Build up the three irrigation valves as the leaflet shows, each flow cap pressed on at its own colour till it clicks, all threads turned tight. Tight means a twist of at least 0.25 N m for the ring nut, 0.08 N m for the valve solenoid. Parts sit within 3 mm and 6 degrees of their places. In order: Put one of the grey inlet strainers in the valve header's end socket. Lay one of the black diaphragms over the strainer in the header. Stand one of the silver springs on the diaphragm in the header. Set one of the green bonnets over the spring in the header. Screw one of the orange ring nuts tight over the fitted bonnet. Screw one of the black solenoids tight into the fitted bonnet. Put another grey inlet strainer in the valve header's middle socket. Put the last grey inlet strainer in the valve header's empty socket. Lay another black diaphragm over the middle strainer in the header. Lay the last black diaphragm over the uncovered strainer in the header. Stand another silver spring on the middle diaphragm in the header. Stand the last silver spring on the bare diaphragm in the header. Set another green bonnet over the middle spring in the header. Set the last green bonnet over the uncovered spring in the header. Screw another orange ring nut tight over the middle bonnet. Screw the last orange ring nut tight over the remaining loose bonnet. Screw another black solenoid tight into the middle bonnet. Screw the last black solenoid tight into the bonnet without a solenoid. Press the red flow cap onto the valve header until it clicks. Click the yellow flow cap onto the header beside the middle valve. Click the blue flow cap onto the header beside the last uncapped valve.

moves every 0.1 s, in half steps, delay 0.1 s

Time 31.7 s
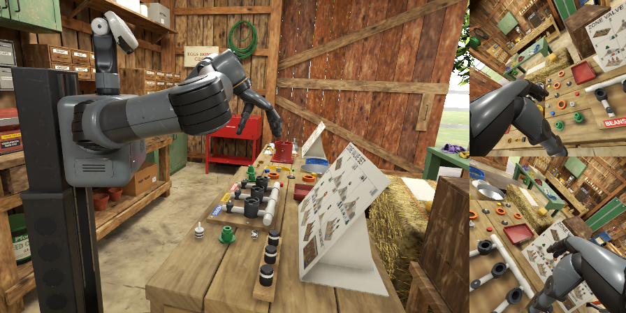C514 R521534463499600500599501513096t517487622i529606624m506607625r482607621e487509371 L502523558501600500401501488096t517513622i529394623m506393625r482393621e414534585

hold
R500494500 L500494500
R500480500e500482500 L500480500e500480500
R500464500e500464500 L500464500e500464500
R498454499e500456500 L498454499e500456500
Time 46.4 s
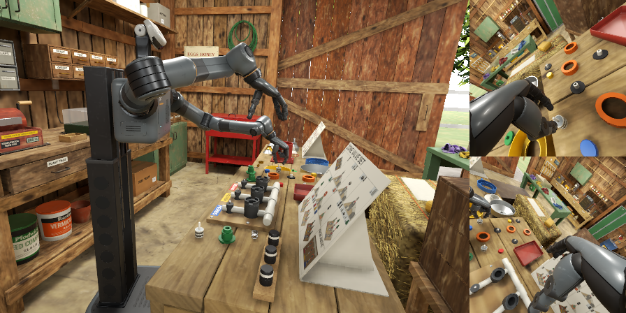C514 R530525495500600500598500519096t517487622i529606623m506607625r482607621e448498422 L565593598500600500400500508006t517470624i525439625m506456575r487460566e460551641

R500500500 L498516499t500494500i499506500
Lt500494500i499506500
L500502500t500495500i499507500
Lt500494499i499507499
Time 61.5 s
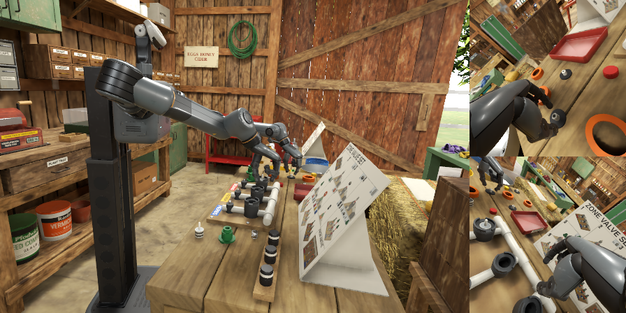C514 R531575468500600500598500519022t516519623i526573625m506544574r487540566e433501416 L578598576500600500417500556017t516477624i526431625m506456575r487460567e475546623

L501514496502498501500t500495500
L501516496t500495500i500505500
L500514500t500496500i500505500
L499508502t500496500i500505500
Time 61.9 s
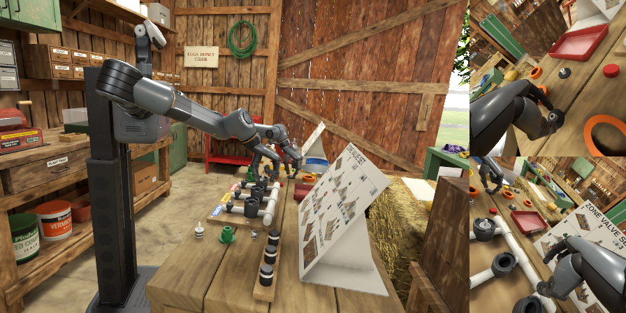C514 R531575468500600500598500519022t516519623i526573625m506544574r487540566e433501416 L578601575500600501417499555009t517472624i525436625m506456575r487460567e475547622

Lt500496500i500505500
Lt500496500i500505500
Lt500496500i500506500
Lt500498500i500503500
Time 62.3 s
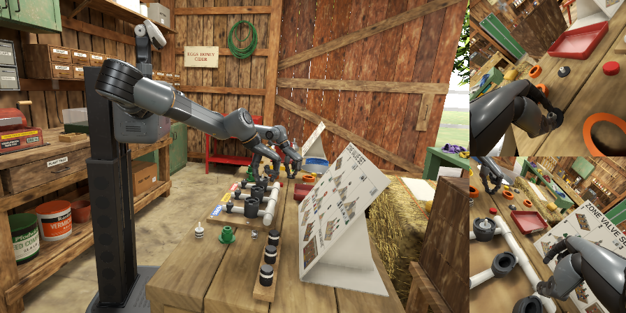C514 R530575468500600500598500519022t516519623i526573625m506544574r487540566e433501416 L578601575500600501417500555002t517468624i524442625m506456575r487460567e475547622

Lt500497499i499504498
Lt501492497i499508496m500500497r500500497
Lt501489496i499510495
Li499509496m500500497r500500497
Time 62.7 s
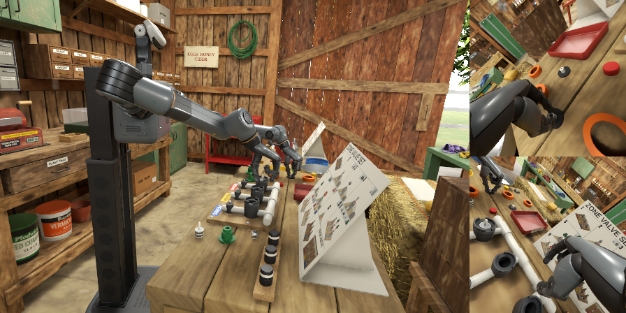C514 R530575468500600500598500519022t516519623i526573625m506544574r487540566e433501416 L578601575500600501417499555000t516467623i524444625m506456573r487460565e475547622

Li499509497m500500497r500500497
L499496497t503491498m500500497r500500497
L498478495i499510497m500500497r500500497
L491458488
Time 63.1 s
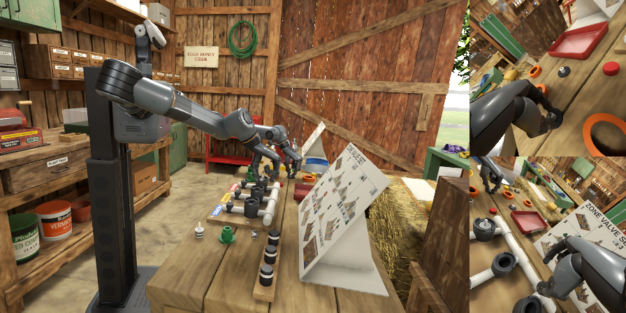C514 R531575468500600500598500519022t516519623i526573625m506544574r487540566e433501416 L578601575500600501417499555000t515466623i524444625m506456569r487460562e475547622

L474448467i499510496m500500497r500500497
L453452442
L442460426
L438470420t504490497m500500497r500499498e494504504
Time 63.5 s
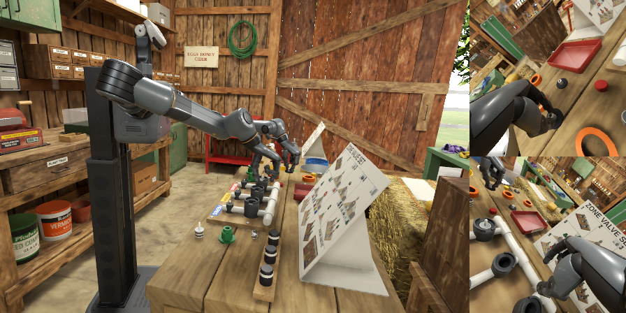C514 R530575468500600500598500519022t516519623i526573625m506544574r487540566e433501416 L571590566500600501417500555000t515466623i524444625m506456566r487460559e473547626

L436474417499502502500
L438474418
R500500500 L437476415m500499499r500498499
L438474418
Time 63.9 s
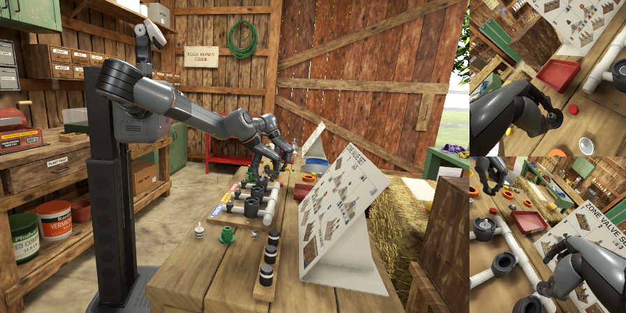C514 R531575468500600500598500519022t516519623i526573625m506544574r487540566e433500416 L555583545500600501417500556000t516466623i524444625m506456564r487458557e473549624

L438474418498500499500
L436474417
L438476420
L443480424
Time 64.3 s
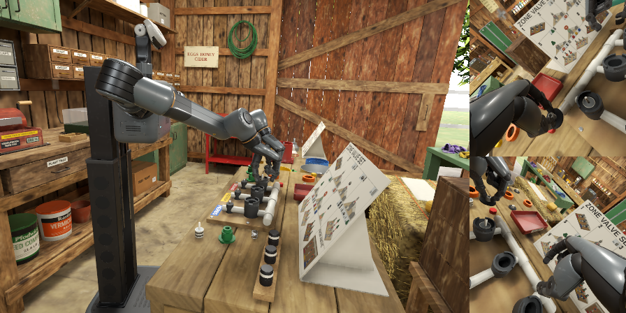C514 R531575468500600500598500519022t516519623i526573625m506544574r487540566e433500416 L543578529500600500417500555000t516466623i524444625m506455563r486457556e475551617

L455494441e508502471
L471510464
L485512482
hold
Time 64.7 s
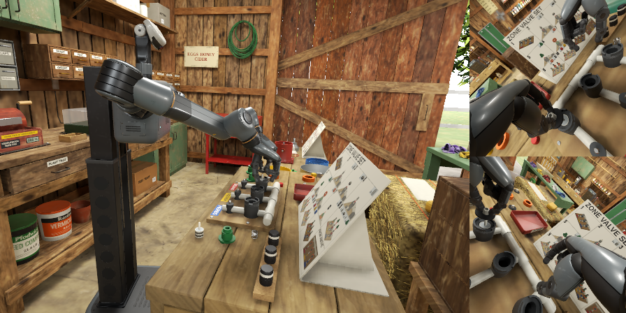C514 R531575467500600500598500519022t516519623i526573625m506544574r487540566e433501416 L534578518500600500417500555000t516466623i524444625m506455563r486457556e476552612

L499500502
hold
hold
L502504501497502497500
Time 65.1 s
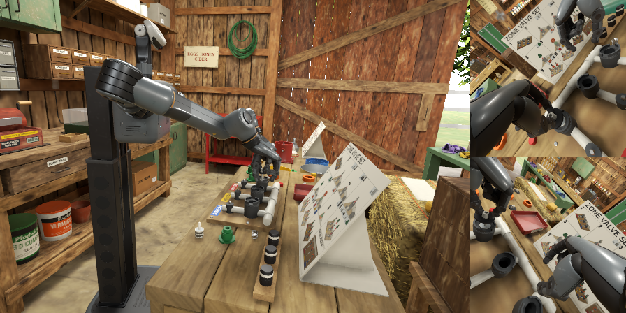C514 R531575468500600500598500519022t516519623i526573625m506544574r487540566e433501416 L534578518500600500417500555000t516466623i524444625m506455563r486457556e476552612

L502508501493502495500
L500510500
L500510500
L500510500
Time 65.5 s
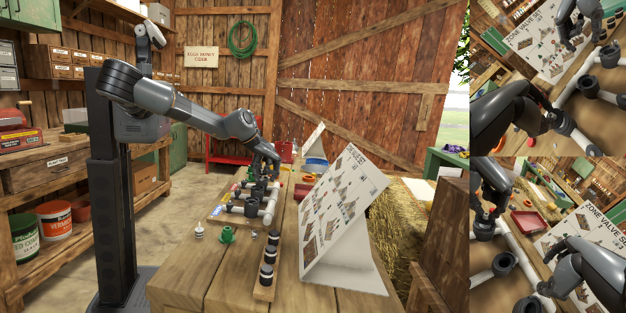C514 R531575468500600500598500519022t516519623i526573625m506544574r487540566e433501416 L535580518502600497417503556000t516466623i524444625m506455563r486457556e474554613

L500510500
L500510500
L500510500
L499510502
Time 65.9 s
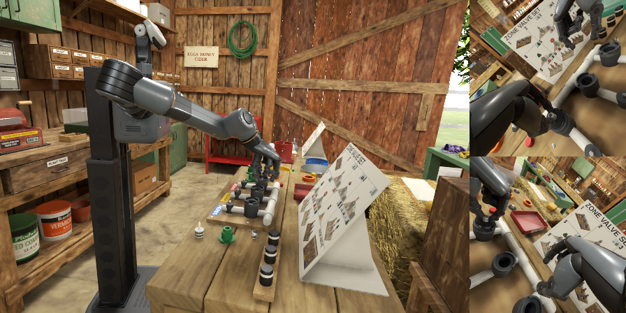C514 R531575468500600500598500519022t516519623i526573625m506544574r487540566e433501416 L535582518502600497417503556000t516466623i524444625m506455563r486457556e474554613

L499510502
L500510500
L498510499
L498510499
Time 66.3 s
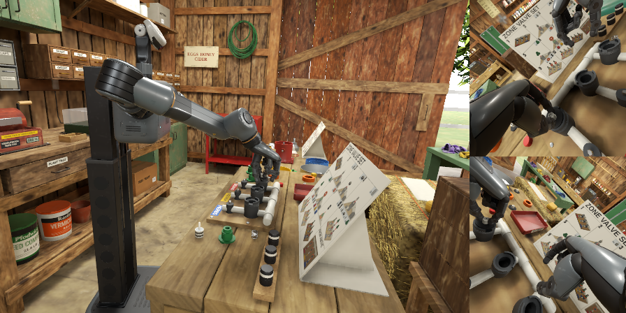C514 R531575468500600500598500519022t516519623i526573625m506544574r487540566e433501416 L535584518502600497417503556000t516466623i524444625m506455563r486457556e473555613

L500508500
hold
hold
L500504500t502495499i499505498
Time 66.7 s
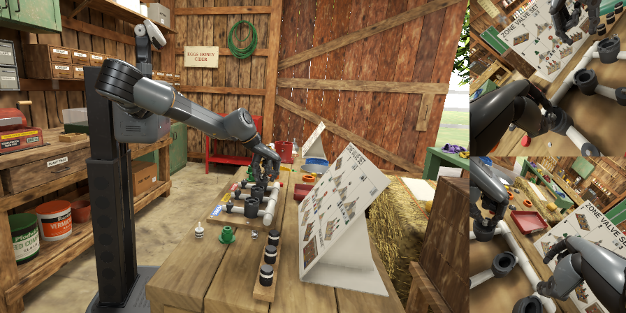C514 R530575468500600500598500519022t516519623i526573625m506544574r487540566e433501416 L534585518502600497417504556001t516466623i524443625m506455563r486457556e473556613

L500506500t500501500i500501500
Li500499500
L499504502t500502500i500498500
L501502503t500503500
L502498501t500504500i500497500
L500480500t501511501i501490500m500501504r500501504
L500460506t501514500i501487500m500500506r500503506
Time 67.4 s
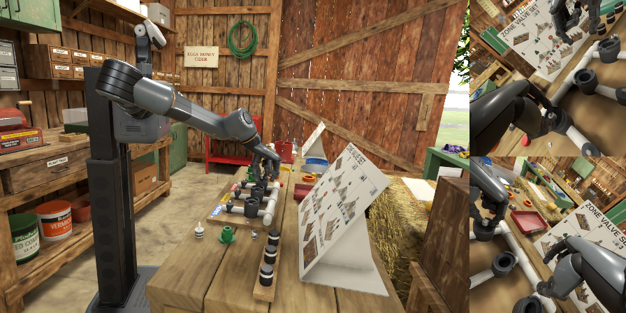C514 R531575468500600500598500519022t516519623i526573625m506544574r487540566e433501416 L535584518502600497417503556007t516471623i525439625m506456564r486457557e473555613

L497462537500496500500t501509500m500500506r500502507
L493478572500494500500t500504500m500500506r500501506
L492498593502494501500m500500505r500500504
L493510602502494501500m500500505r500500503e461498579
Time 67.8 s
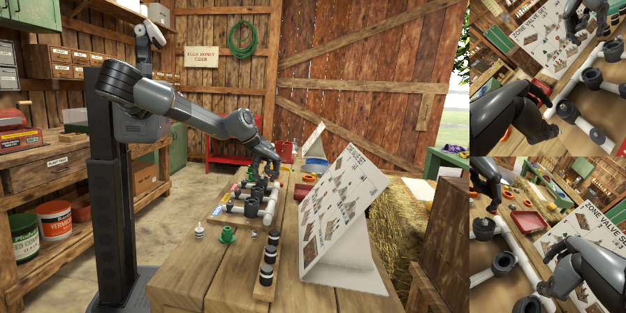C514 R531575467500600500598500519022t516519623i526573625m506544574r487540566e433501416 L533579531503600498415503553021t517480623i526428625m506456572r487460565e469555623

L492516604501494503500m500500503
L491516601501494503500
L492514599501494503500
L491514601502494501500
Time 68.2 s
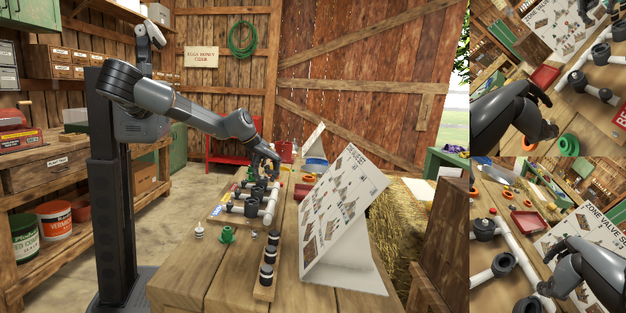C514 R531575468500600500598500519022t516519623i526573625m506544574r487540566e433500416 L531582554502600498413502549021t517480623i526428625m506456575r487460566e458554640

L490516603502494501500
L492516604501494503500
L493516602501494503500
L491516601502494501500
